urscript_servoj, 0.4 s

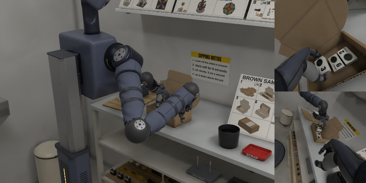R joints -41 42 40 134 89 -73 -49, 291 -320 162, 9 11 -99, 57 81 14, 12, tips 16 28 125, 15 66 125, 7 44 74, -10 40 66, -21 39 60. L joints 35 16 -67 105 3 -90 69, 473 -1 59, 0 0 -100, -100 -3 0, 53, tips 15 -10 124, 24 -78 125, 6 -78 125, -10 -43 56, -22 -42 51. Torso joints 841. Base. Camera -806 -1396 878, 58 73 -36, 77 -63 -4
servoj([-0.7235, 0.7311, 0.6972, 2.3386, 1.5618, -1.2818, -0.8488]) # right
rq_move(222) # right
set_thumb([0.016, 0.028, 0.125]) # right
set_index([0.015, 0.066, 0.125]) # right
set_middle([0.007, 0.044, 0.074]) # right
set_ring([-0.010, 0.040, 0.066]) # right
set_little([-0.021, 0.039, 0.060]) # right
servoj([0.6031, 0.2796, -1.1689, 1.8359, 0.0596, -1.5752, 1.2037]) # left
rq_move(115) # left
set_thumb([0.015, -0.010, 0.124]) # left
set_index([0.024, -0.078, 0.125]) # left
set_middle([0.006, -0.078, 0.125]) # left
set_ring([-0.010, -0.043, 0.056]) # left
set_little([-0.022, -0.042, 0.051]) # left
set_torso([0.841])
set_base([0.000, 0.000, 0.0000])

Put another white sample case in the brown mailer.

servoj([-0.7234, 0.7304, 0.6957, 2.3396, 1.5601, -1.2808, -0.8479]) # right
rq_move(221) # right
set_thumb([0.015, 0.028, 0.125]) # right
servoj([0.5569, 0.2816, -1.1916, 1.7565, 0.0124, -1.4760, 1.2229]) # left
rq_move(153) # left
set_thumb([0.016, -0.029, 0.122]) # left
set_index([0.023, -0.070, 0.124]) # left
set_middle([0.006, -0.069, 0.123]) # left
set_base([0.000, 0.000, -0.0003])
